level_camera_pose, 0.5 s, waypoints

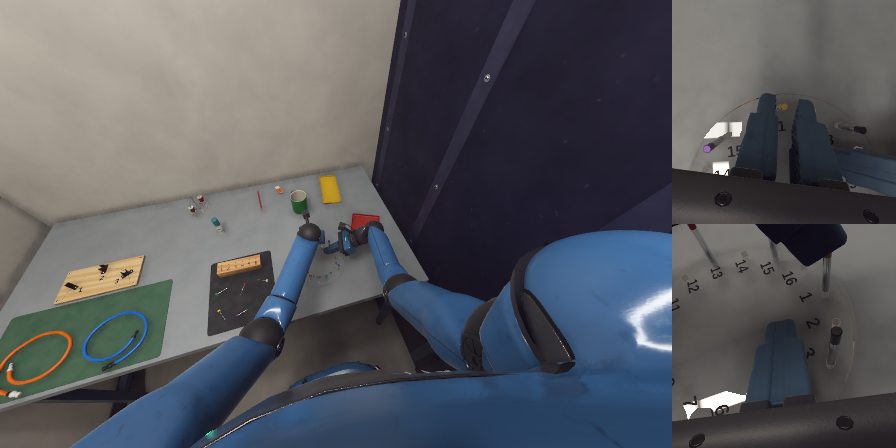R -37 817 502, -82 56 -7, -9 -1 100, 0. L -94 770 525, -5 87 50, 100 0 9, 15. Base. Head -17 52. Camera 856, 0 78 62, 100 0 0
R491704375418556493491499600000 L477693381495587550600500509015 B500500500 E500500

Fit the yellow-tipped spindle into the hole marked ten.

R491706375418557493491500600000 L476698384496587550600500509015
